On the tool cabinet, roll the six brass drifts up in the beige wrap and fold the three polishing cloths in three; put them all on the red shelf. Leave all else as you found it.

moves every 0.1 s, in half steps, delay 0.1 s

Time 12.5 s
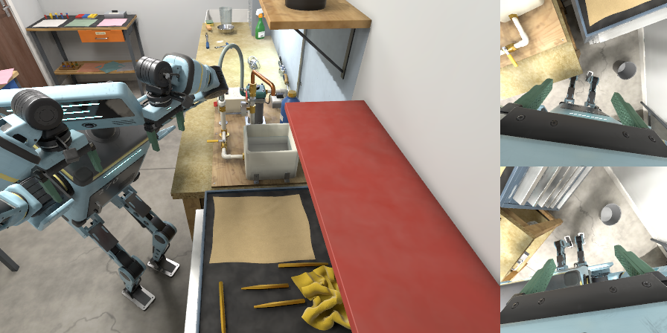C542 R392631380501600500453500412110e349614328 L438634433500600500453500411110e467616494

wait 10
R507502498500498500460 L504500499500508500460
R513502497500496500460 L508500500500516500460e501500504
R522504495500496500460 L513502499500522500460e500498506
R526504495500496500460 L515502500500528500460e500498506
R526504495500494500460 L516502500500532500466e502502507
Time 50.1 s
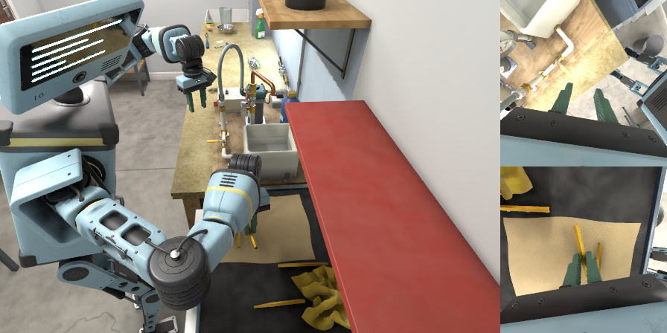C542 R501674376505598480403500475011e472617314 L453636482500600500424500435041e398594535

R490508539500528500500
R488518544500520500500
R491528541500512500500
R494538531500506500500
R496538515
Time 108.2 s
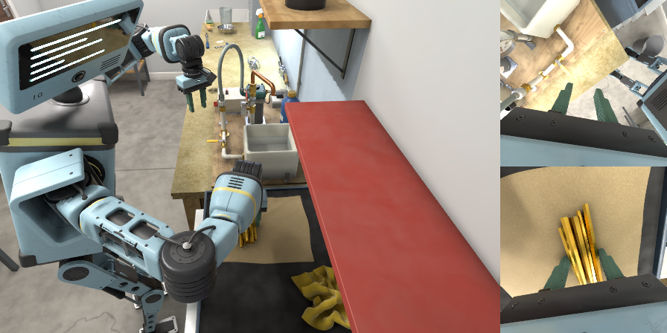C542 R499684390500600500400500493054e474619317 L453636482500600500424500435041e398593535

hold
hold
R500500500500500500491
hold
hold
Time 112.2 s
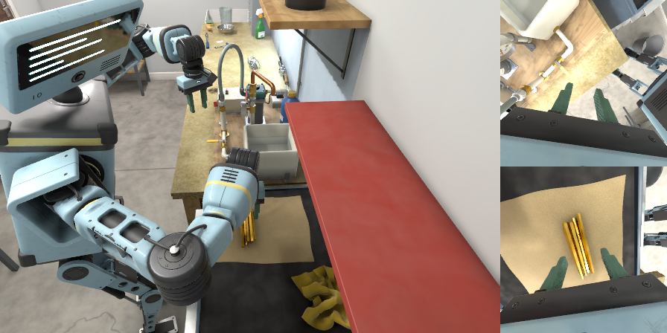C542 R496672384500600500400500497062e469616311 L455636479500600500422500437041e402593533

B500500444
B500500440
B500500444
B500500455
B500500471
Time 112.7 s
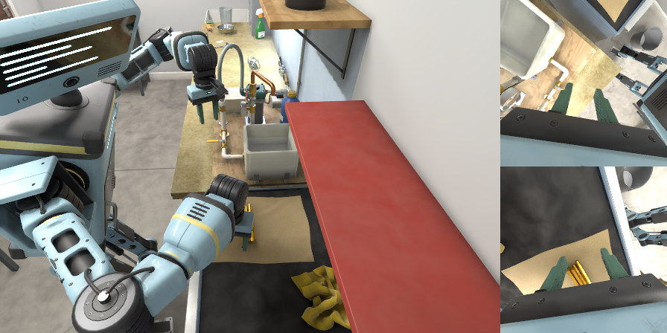C542 R487672358500600500402500517062e446616292 L467636460500600500411500454041e426593524

hold
hold
hold
hold
hold
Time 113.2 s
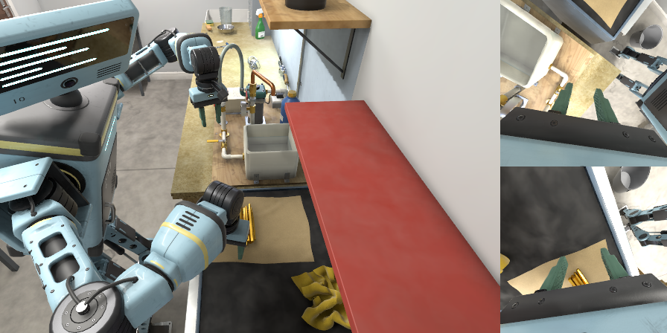C542 R486672356500600500402500519062e443616291 L468636458500600500410500456041e428593523

R497502503500498500473 L501512482500504500495
R494502509500494500500 L503524464500510500500
R493502511500492500500 L506534448500516500500
R493502513500492500500 L504540437500518500500
R490504516500490500500 L504546431500518500500
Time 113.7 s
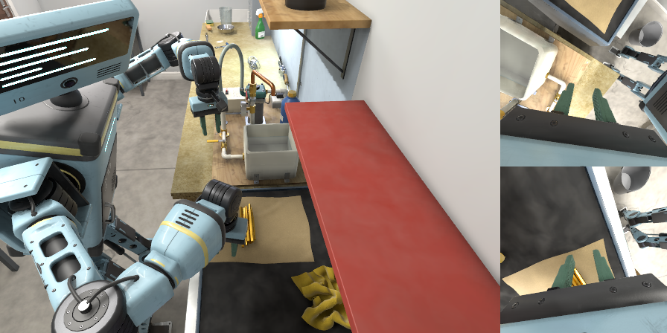C542 R485672358500600500401500514035e444616292 L469643447500600500406500466036e434596515

R488504515500488500500 L505548427500520500500e533518445
R488504515500490500500 L507548425500522500500e530514440
R490504516500490500500 L507550427500520500500
R490504516500490500500 L508550430498516499500
R489504518500490500500 L510554432498514499500
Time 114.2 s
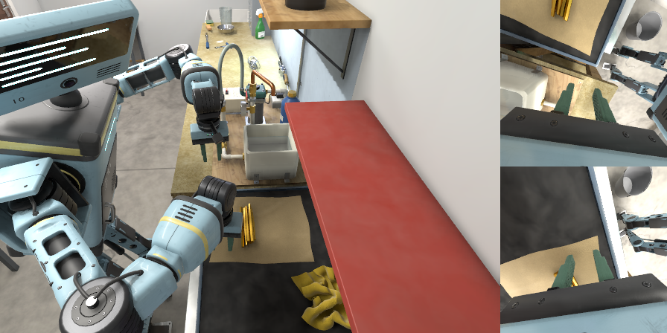C542 R482674362500600500400500504035e446616294 L471656428499600500401500483036e442602499

R487504517500488500500 L512556433500512500500
R488504515500488500500 L513556435500508500500
R490504514500492500500 L513550443499506498500
R493502513502494501500 L510544453499506498500e508520455
R494502509502494501500 L509532465498506499500
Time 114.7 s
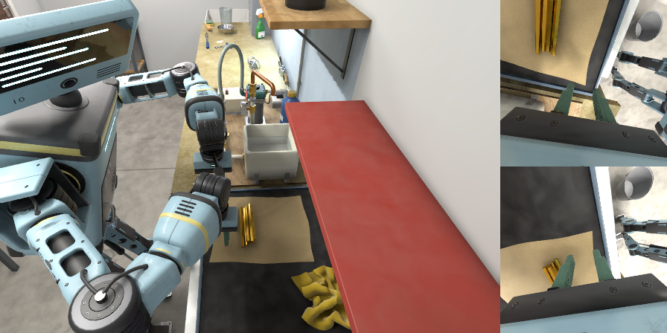C542 R479675366500600500400500495035e448616295 L474670411500600500400500491036e447611483

R496502507500496500500 L507522475500504500500
L504512486
hold
hold
hold
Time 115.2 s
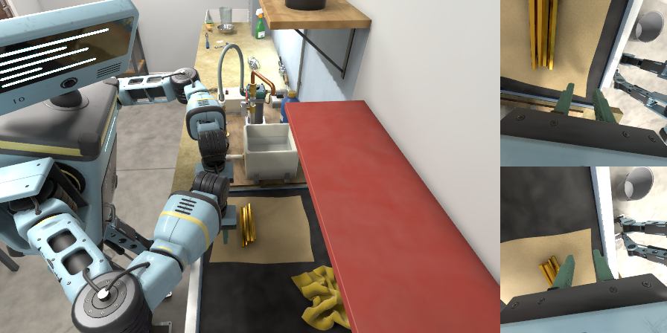C542 R478675367500600500400500493035e448616296 L475673408500600500400500493036e447612479

hold
R498506499 L500508500
R498514499 L502516501
R498522499 L504524501
R498526499 L504528501
R496528499 L504532501
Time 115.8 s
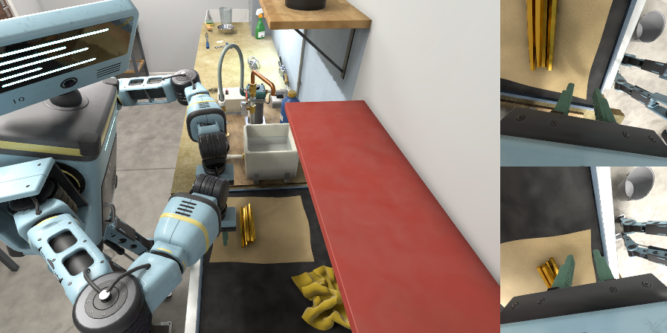C542 R478678367500600500400500494035e448618296 L475677408500600500400500493036e447615479

R496526499 L504530499
R498520499 L502522499
R498512499 L502514501
R500506500
hold
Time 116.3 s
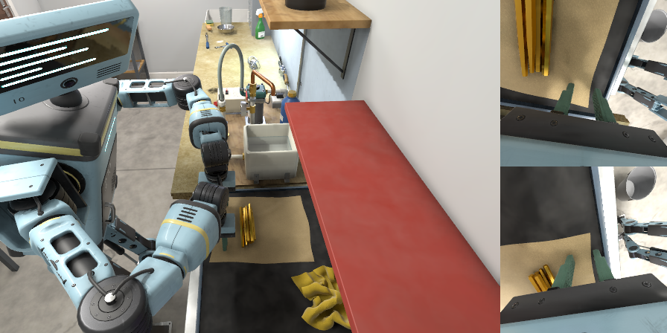C542 R477684367500600500400500494035e448620296 L476683408500600500400500493036e447618479

hold
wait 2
L500502500
R499502502 L500504500
R500506500 L500506500
R500508500500498500500 L500506500
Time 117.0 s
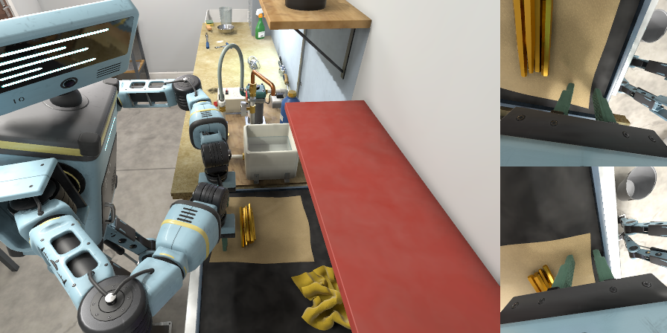C542 R477684367500600500400500494035e448620296 L476684408500600500400500493036e447619479

R500506500 L500508500
R500506500 L500508500
hold
L500502500
hold
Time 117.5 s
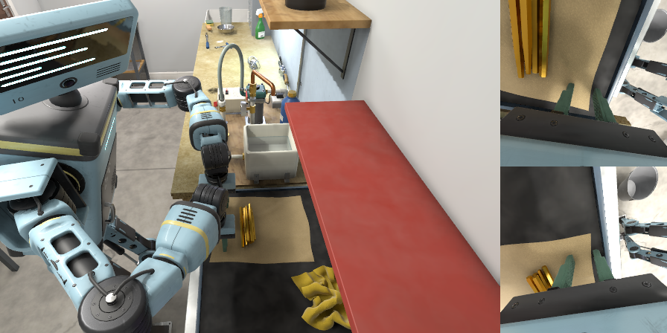C542 R478685367501600500400501493035e448621296 L476685408500600500400500493036e447619479

hold
R502506501499500502489 L502502501500500500488
R506506500 L508502500
R508506500 L510502501
hold
L500504500
L500504500
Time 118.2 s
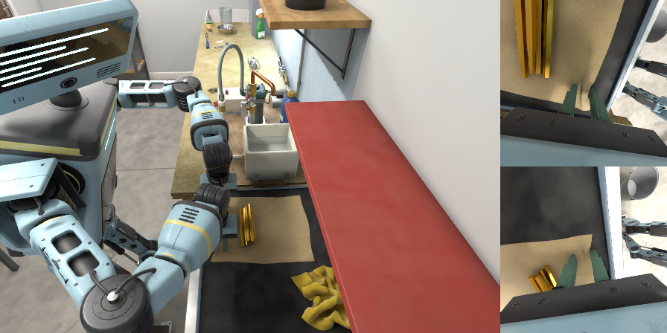C542 R479685367500600500400500493024e449621296 L477685408500600500400500493024e448620478

hold
R498506499499500502497
R498506499499500502509
hold
hold
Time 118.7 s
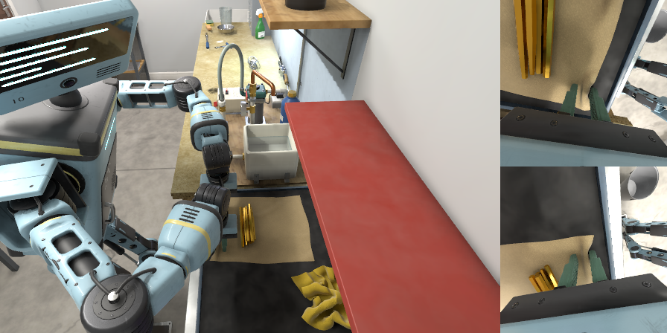C542 R479685367500600500400500493023e449621296 L477685408500600500400501493024e448620478

R501506498500500500490 L500504500499500502490
R504506499500500500490 L504504499499500502490
R506506500499500502494 L508506500500500500490
R506506500 L506506500500500500497
hold
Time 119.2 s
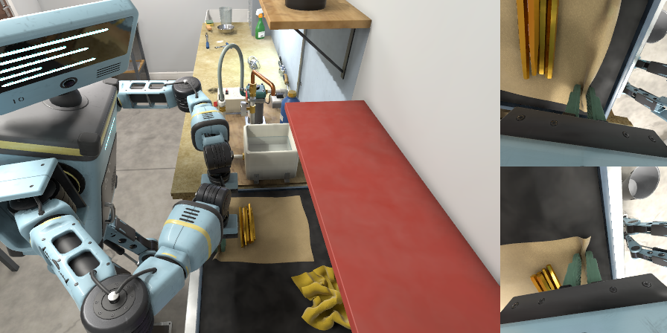C542 R480685368501600500400501493011e449621297 L478685408500600500400501493013e448620478

hold
L502506501499500502496
hold
R501506498499500502504 L500506500500500500503
hold
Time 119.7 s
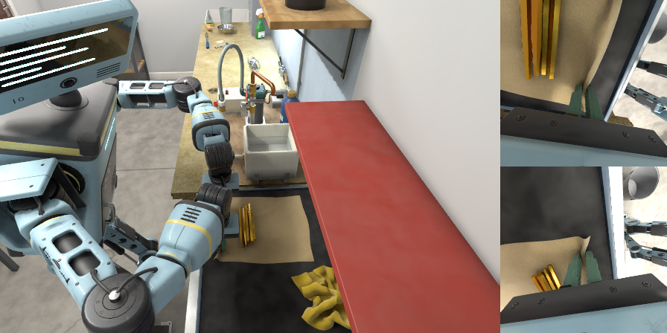C542 R480685368500600500400500493011e449621297 L479685408500600500400500493010e448620478

hold
R501506498500500500497
hold
hold
R502506499499500502490 L504506501499502502494
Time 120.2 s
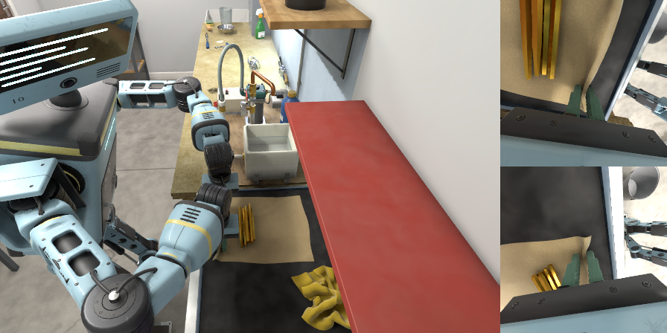C542 R480685368501600500400501493014e449621297 L479685408501600500400501493012e448620478

R509508498 L508506500499502502494
R509506498 L508508500
hold
R502508499
hold
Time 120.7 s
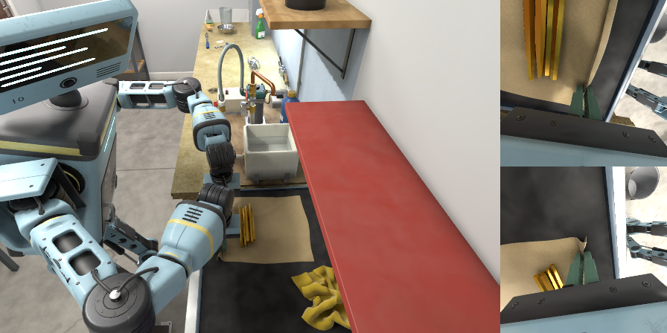C542 R481685368500600500400500493005e450621297 L480685408500600500400500493006e448620478

L502506501500500500490
R501508498500500500490
hold
hold
hold
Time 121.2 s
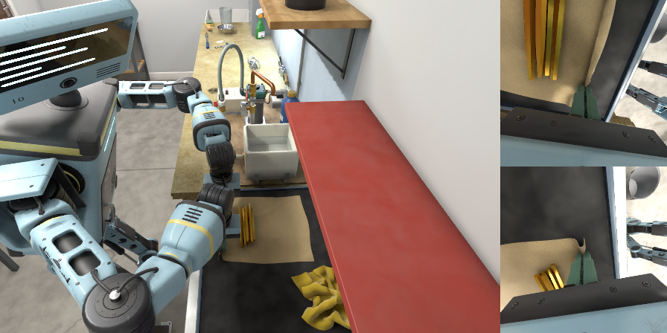C542 R481685368500600501400500493002e450621297 L480685408500600500400500493002e448620478

hold
R502500499 L504500501
R504494499 L506494502498500499500
R508484500 L506484502496498499500
R510476501498502501500 L506476500494498500500
R512474501 L510476501494500500500
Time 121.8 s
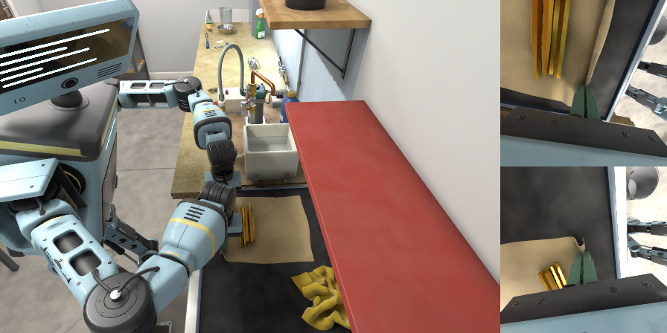C542 R483681367500600500400500493002e450620298 L481682408500600497400500493002e448619479

R516476502 L516478502492500500500
R520478501 L518480503492500500500
R521480499 L518482501492500500500
R523482500 L520484501492500500500
R524484502 L524486502492500500500
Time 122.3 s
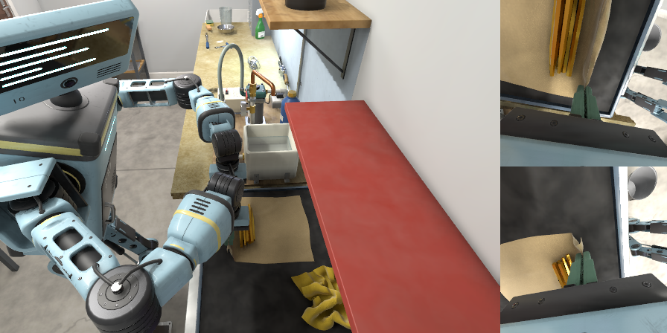C542 R488675368499600500400499494002e452617300 L486676409500599489400500493002e447618482

R528490503 L526490503492500498500
R529494501 L526494503490500497500
R529498501 L526498503490500499500
R531500502 L527500501492500500500
R531504502 L529502501492500500500
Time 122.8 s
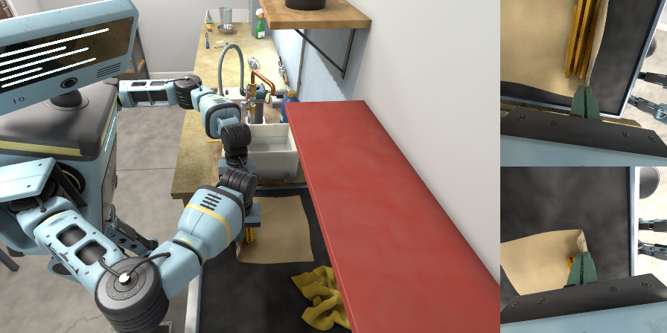C542 R496673369499600499400499494002e455617303 L493675410501598481400500493002e447620482

R529506501 L529504501492500500500
R529508501 L527508501492500498500
R529508501 L527508501492500498500e501506498
R529512501e510498515 L526510503492500500500e501506496
R527516501 L526512503492500500500
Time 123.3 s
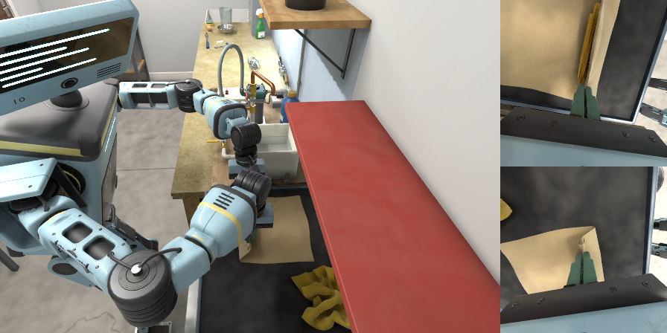C542 R503676369499600499400499494002e457618307 L500677410501596474400500493002e448623481

R527516501 L524514502494498498500
R522520502 L520518501494498498500
R518518501 L518516503
R513518499 L514516502
R509514498 L510512501
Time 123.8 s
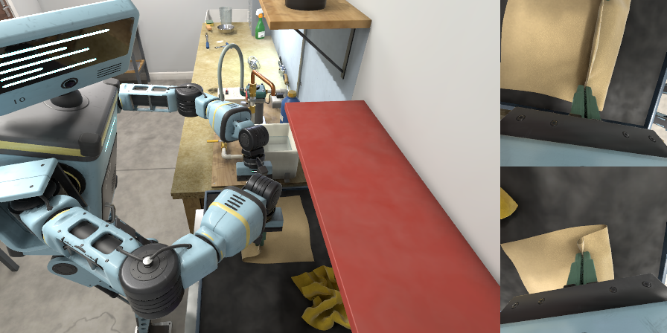C542 R509680369499600500400499494002e460619310 L506681410502595469400500493002e448627479

R506510500 L506508502
R504506501 L504504501
hold
hold
hold
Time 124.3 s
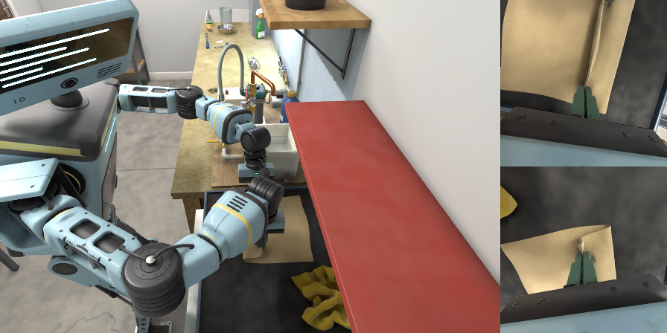C542 R510681369500600499400500494002e460620311 L507682410502595469400500492002e447627478

L499502502
hold
hold
R506502500500500500528 L506502500500500500528
R513502499 L512502501
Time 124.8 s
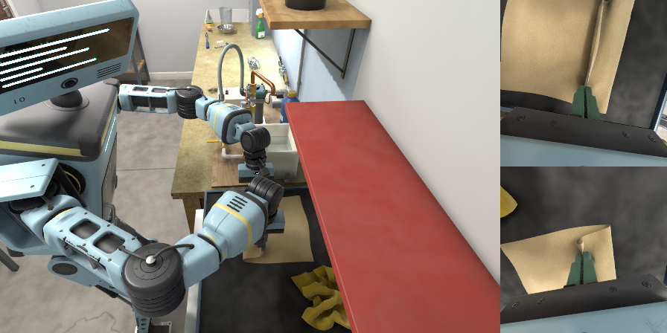C542 R510681369500600500400500494010e460620311 L507682411502595469400500492007e447627478

R516502500 L513502499
R514502502 L511502499
R508500502 L508500500
hold
hold
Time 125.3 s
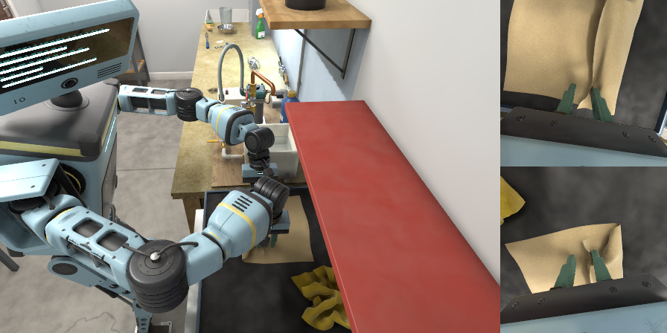C542 R513682370499600500400499494030e461620313 L510682411502595469400500492030e447628475

hold
hold
R500494500500500500540 L499480504
R500486500500500500540 L493460511502500501500
R500476500500500500540 L474452520504500501500
R499474502500500500540 L451456528508498502500e497464559
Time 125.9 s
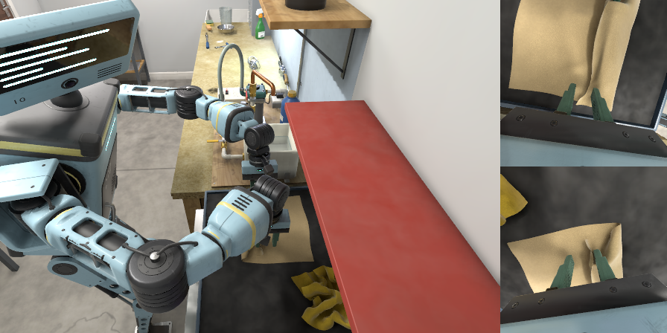C542 R513680370500600500400500494053e461619313 L508676412502595470400500493030e448624479

R496472507500500500532 L437458533512498501500e493458564
R492474514 L429460535514498502500
R487482519 L424468538514496504500
R484486523 L425468540514496504500
R483490525 L428472547512494503500
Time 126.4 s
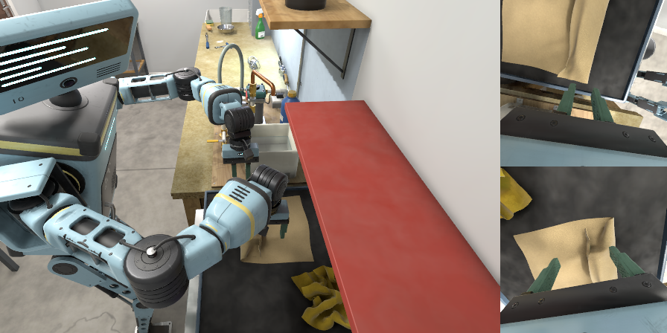C542 R511673373500600500400500494092e461616314 L490666421502598481401500490030e445614496

R485492527 L428476551510490503500e480472561
R484496529 L429480556510488503500e475470562
R484498529 L429482556509488504500e472474559
R487498527 L429480556509490504500e471476554
R487502527500498500500 L429478556510490503500
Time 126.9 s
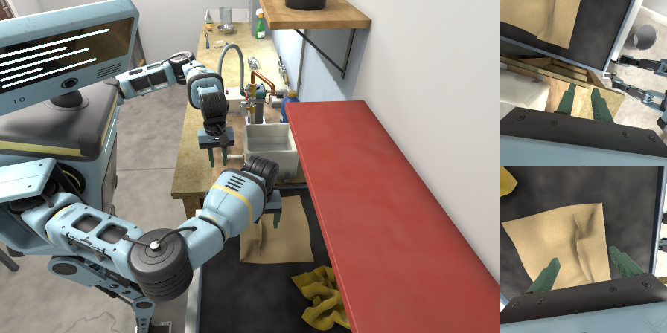C542 R507671380500600500400500494092e463616317 L471660436502599490402500480030e438607513

R486504529 L429482556509488504500
R486500529 L432480554509488504500
R488502524502500499500 L439484550508490502500
R490502520 L447486542506492502500
R494500515500500500500 L461488531505494503500
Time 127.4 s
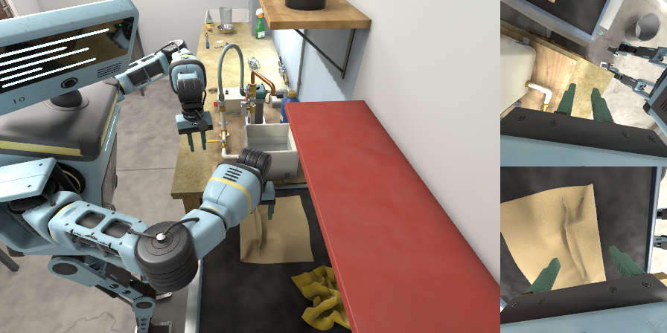C542 R503672387500600500400500493092e464616320 L453655450501600498404501471030e429603525

R495500511 L473492522505496503500
R498502506 L487496511
Le495490503
R500500500
hold
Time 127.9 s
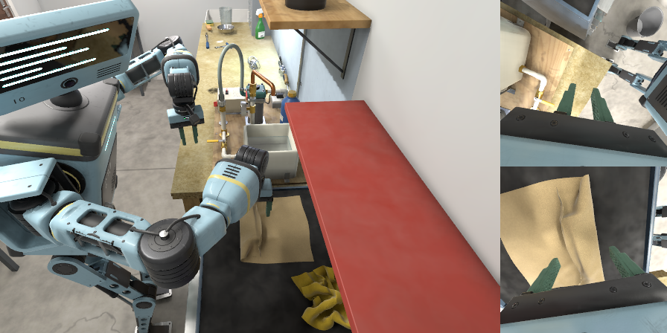C542 R502672390500600500400500493092e465616322 L448653454500600500405500468030e427601527

R498500499500500500470
R498504499
R496510499
R492516498
R490520499
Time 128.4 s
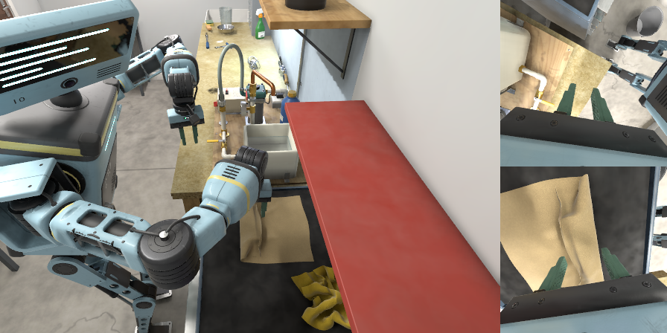C542 R501674390500600500400500493062e465617321 L448653454500600500405500468030e427601527

R492522500
R494524500
R496524499e500504500
R498524499
R500520500
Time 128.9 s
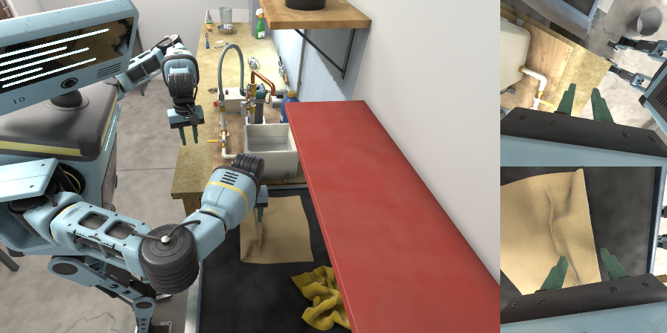C542 R500680389500600500400500493062e465619321 L448653454500600500405500468030e427600527

R500518500
R500512500
R500510500
hold
hold
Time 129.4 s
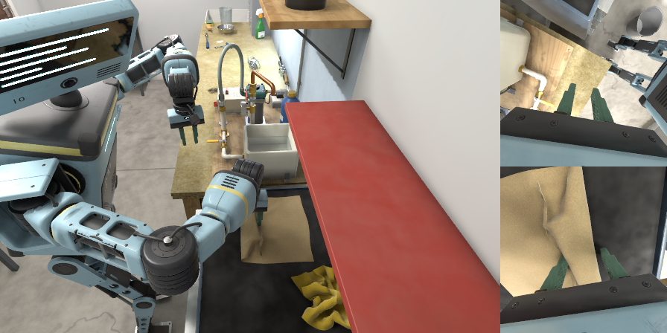C542 R500684389500600500400500493062e465621321 L448653454500600500405500468030e427601527

hold
hold
R500500500500500500460
R500500500500500500460
R500500500500500500460
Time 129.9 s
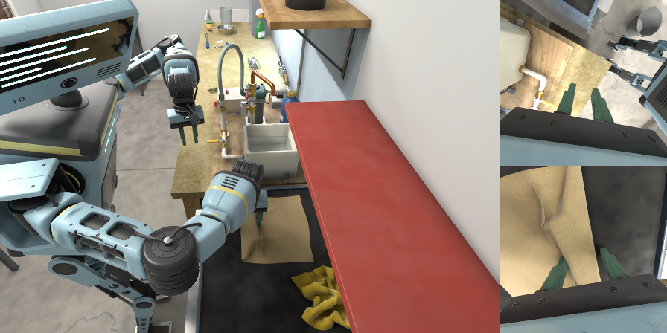C542 R500684389500600500400500493048e465621321 L448653454500600500405500468030e427601527

R500500500500500500490
R500502500500500500490
R500502500500500500490 L500500500
R500500500500500500490
hold
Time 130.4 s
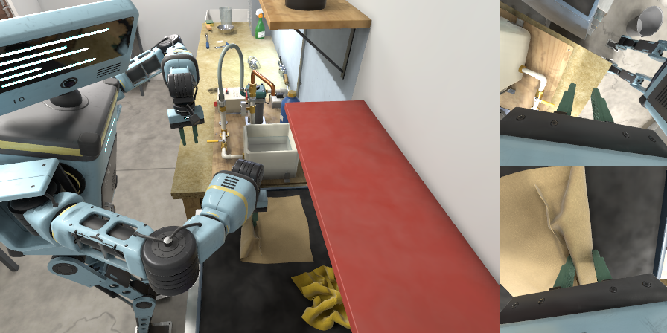C542 R500684389500600500400500493031e465621321 L448653454500600500405500468030e427601527

hold
hold
hold
hold
hold
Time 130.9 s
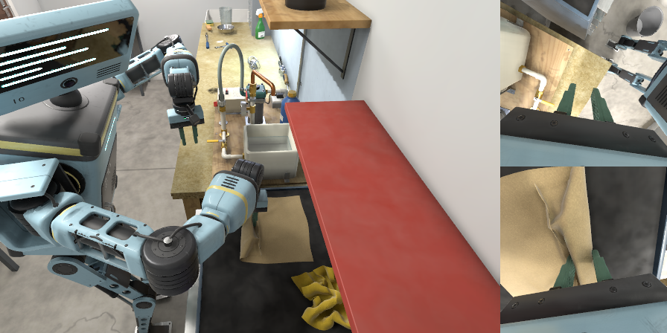C542 R500684389500600500400500493031e465621321 L448653454500600500405500468030e427601527

hold
hold
hold
hold
hold
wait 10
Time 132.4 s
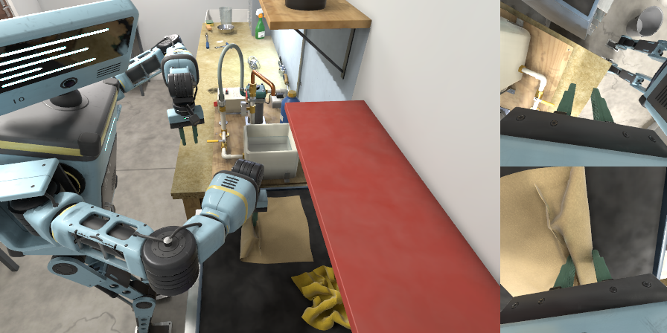C542 R500684389500600500400500493031e465621321 L448653454500600500405500468030e427601527

hold
hold
hold
hold
hold
hold
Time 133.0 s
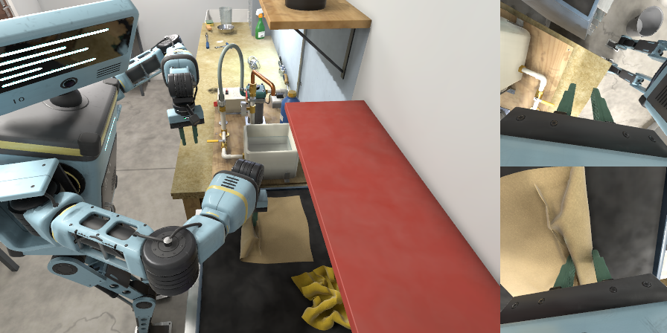C542 R500684389500600500400500493031e465621321 L448653454500600500405500468030e427601527

hold
hold
hold
hold
hold
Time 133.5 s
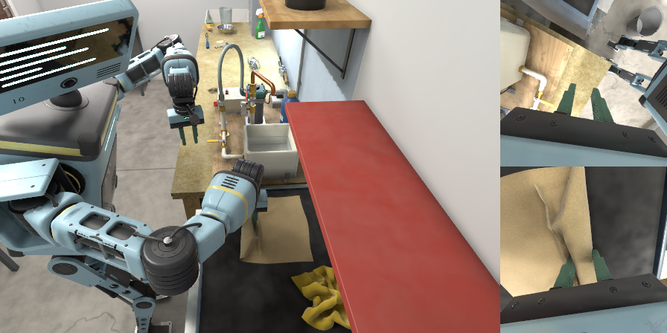C542 R500684389500600500400500493031e465621321 L448653454500600500405500468030e427601527

hold
hold
hold
hold
hold
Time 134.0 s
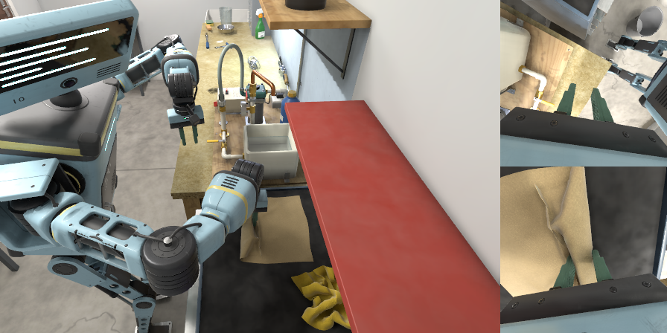C542 R500684389500600500400500493031e465621321 L448653454500600500405500468030e427601527

hold
hold
hold
hold
hold
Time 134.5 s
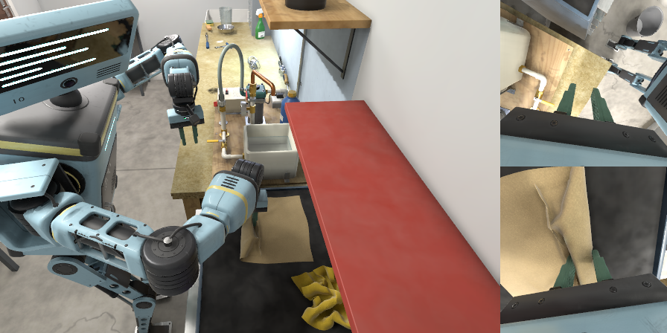C542 R500684389500600500400500493031e465621321 L448653454500600500405500468030e427601527

hold
hold
hold
hold
hold
hold
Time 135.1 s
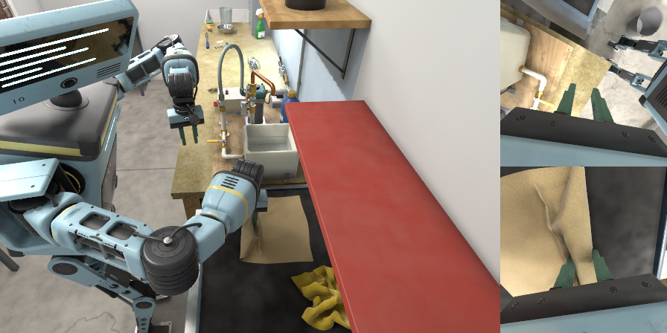C542 R500684389500600500400500493031e465621321 L448653454500600500405500468030e427601527

hold
hold
hold
hold
hold
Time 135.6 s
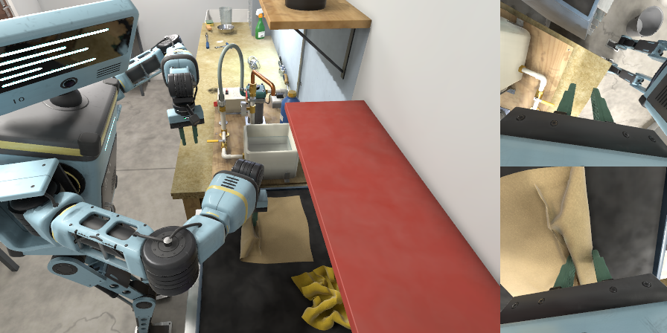C542 R500684389500600500400500493031e465621321 L448653454500600500405500468030e427601527

hold
hold
hold
hold
hold
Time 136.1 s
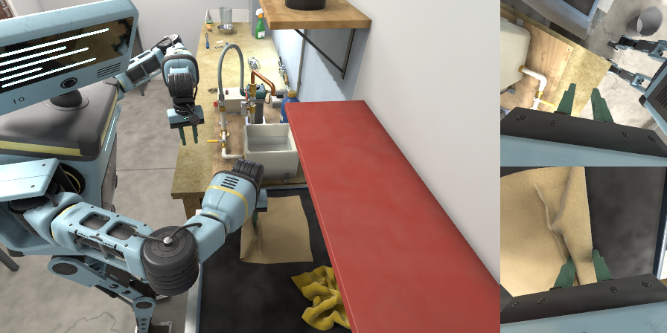C542 R500684389500600500400500493031e465621321 L448653454500600500405500468030e427601527

hold
hold
hold
hold
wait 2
R496500499500500506500
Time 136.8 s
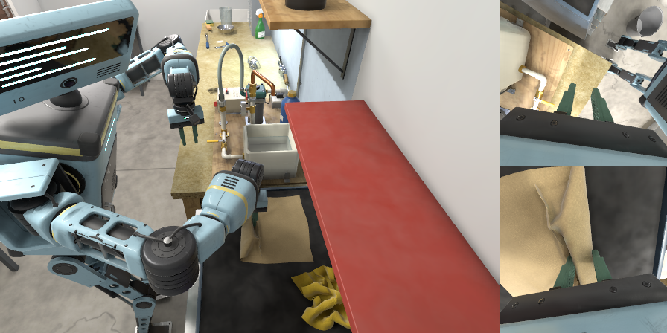C542 R500684389500600500400500493031e465621321 L448653454500600500405500468030e427601527

R492500500498500514500
R485498500498500522500
R484496500499500527500
R482494499499500529500
R482492499496500530500
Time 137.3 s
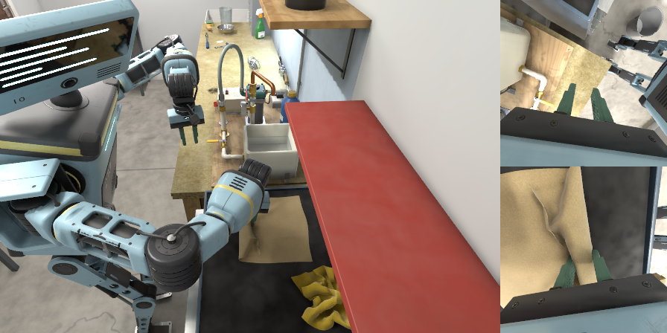C542 R497683389483598500402483493031e466622324 L448653454500600500405500468030e427601527

R480492499496500532500
R482492499498500532500
R482494497498500531500
R482494497498500531500
R482494499498500531500
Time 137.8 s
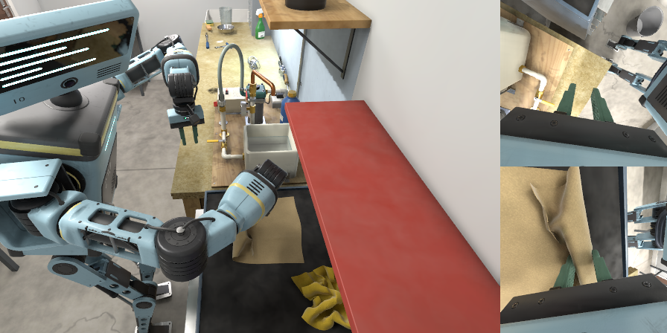C542 R492682389455589497411455494031e468625331 L448653454500600500405500468030e427600527

R482496499496500530500
R482496499496500532500e508504533
R482496497498500532500e508498533
R482496497498500531500e506500531
R484498498498500531500e505504535
